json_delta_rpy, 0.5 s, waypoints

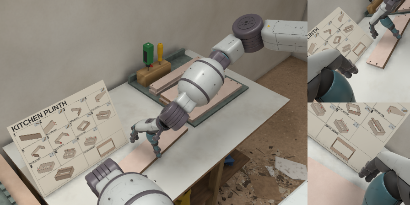R 716 103 58, 1 0 -100, 99 -15 1, 114, tips 21 -10 153, 30 125 154, 6 125 154. L 641 421 168, 0 0 -100, -75 66 0, 119, tips 22 14 152, 30 -130 154, 6 -130 154. Base. Camera 189 902 1078, 40 -66 -63, -85 -52 0

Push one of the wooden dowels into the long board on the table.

{"right": {"position": {"x": 0.0, "y": 0.4, "z": 4.0}, "rotation": {"roll": -0.1, "pitch": 0.2, "yaw": 0.0}, "grip": 0.95, "thumb": {"thumb_x": 0.0, "thumb_y": 1.3, "thumb_z": -0.4}, "index": {"index_x": -0.1, "index_y": -0.9, "index_z": 0.0}, "middle": {"middle_x": 0.1, "middle_y": -0.1, "middle_z": 0.1}}, "left": {"position": {"x": 0.1, "y": 0.0, "z": -0.2}}, "base": {"forward": -0.1, "left": -0.1, "turn_left": 0.0}}
